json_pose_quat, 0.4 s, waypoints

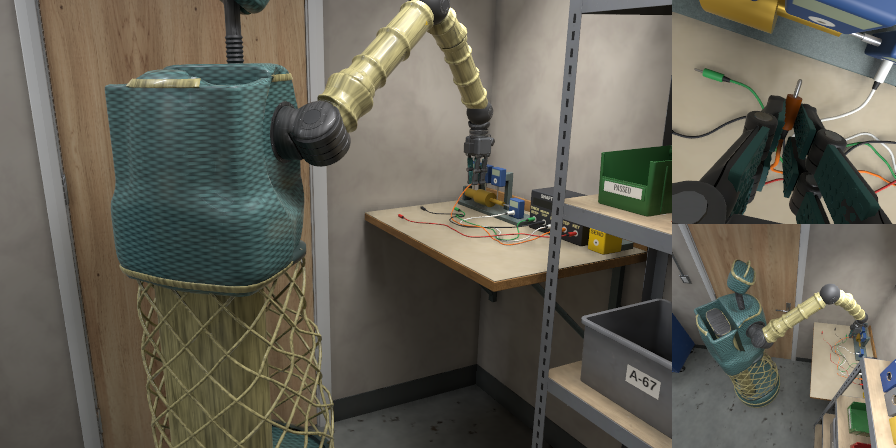R 792 -476 138, -1 0 -100, -67 -74 1, 11. Base. Camera -1251 -855 564, 88 39 -28, 41 -91 -2
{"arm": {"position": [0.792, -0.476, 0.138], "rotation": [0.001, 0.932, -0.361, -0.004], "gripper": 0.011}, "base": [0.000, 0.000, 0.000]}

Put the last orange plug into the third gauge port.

{"arm": {"position": [0.801, -0.487, 0.137], "rotation": [0.001, 0.928, -0.371, -0.003], "gripper": 0.000}}
